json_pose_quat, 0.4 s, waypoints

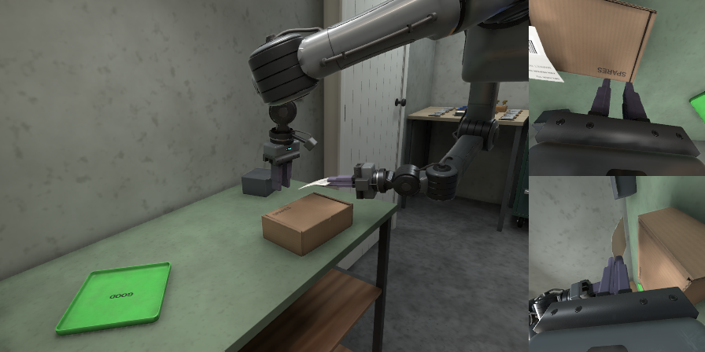R 390 -9 140, 99 6 -13, -13 3 -99, 0. L 489 128 165, 8 -1 -100, 28 96 1, 24. Base. Camera 70 872 483, 51 -80 -32, -85 -52 -6
{"right": {"position": [0.390, -0.009, 0.140], "rotation": [0.491, -0.537, 0.523, -0.443], "gripper": 0.000}, "left": {"position": [0.489, 0.128, 0.165], "rotation": [0.038, 0.139, 0.990, -0.002], "gripper": 0.024}, "base": [0.000, 0.000, 0.000]}

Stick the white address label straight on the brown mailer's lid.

{"right": {"position": [0.373, 0.065, 0.131], "rotation": [0.480, -0.528, 0.535, -0.453]}, "left": {"position": [0.490, 0.128, 0.165], "rotation": [0.039, 0.139, 0.989, -0.002]}}
